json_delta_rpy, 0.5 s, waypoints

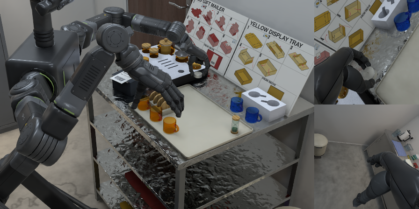R 429 -357 415, 0 0 -100, 100 0 0, 96, tips 15 -12 123, 21 106 124, 4 106 125, -13 107 122, -28 104 102. L 516 453 94, 0 0 -100, -97 -23 0, 32, tips 15 -23 125, 23 -70 125, 7 -71 125, -10 -41 58, -22 -41 52. Base. Camera 550 -1325 1036, -10 84 -53, 99 12 0

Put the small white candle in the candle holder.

{"right": {"position": {"x": -0.2, "y": 0.4, "z": 0.2}}, "left": {"position": {"x": -12.2, "y": 117.4, "z": -3.3}, "rotation": {"roll": 0.1, "pitch": -0.1, "yaw": 0.0}, "grip": 0.18, "thumb": {"thumb_x": -0.1, "thumb_y": -7.7, "thumb_z": -1.3}, "index": {"index_x": -0.5, "index_y": 3.5, "index_z": -0.6}, "middle": {"middle_x": -0.1, "middle_y": 3.5, "middle_z": -0.7}, "ring": {"ring_x": -0.5, "ring_y": 0.7, "ring_z": 0.2}, "little": {"little_x": 0.3, "little_y": 0.0, "little_z": -0.1}}, "base": {"forward": 0.1, "left": 0.0, "turn_left": 0.0}}
